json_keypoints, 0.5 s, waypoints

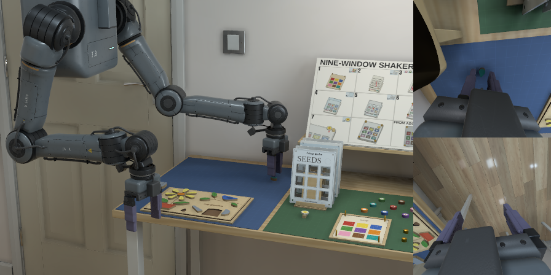R 300 -280 64, 0 0 -100, -34 -94 0, 94. L 575 307 35, 0 0 -100, -40 -92 0, 29. Base. Camera 835 -1777 720, -23 94 -26, 97 23 0
{"right": {"points": [300.3, -280.5, 184.5, 319.5, -226.4, 64.6, 281.1, -333.7, 64.3]}, "left": {"points": [575.5, 307.1, 155.5, 565.5, 284.5, 35.5, 585.0, 329.5, 35.4]}, "base": [0.0, 0.0, 0.000]}

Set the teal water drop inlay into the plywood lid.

{"right": {"points": [300.2, -280.7, 184.7, 319.4, -226.7, 64.8, 280.9, -334.0, 64.5]}, "left": {"points": [575.5, 307.3, 137.2, 571.3, 298.0, 17.2, 579.3, 316.4, 17.2]}}
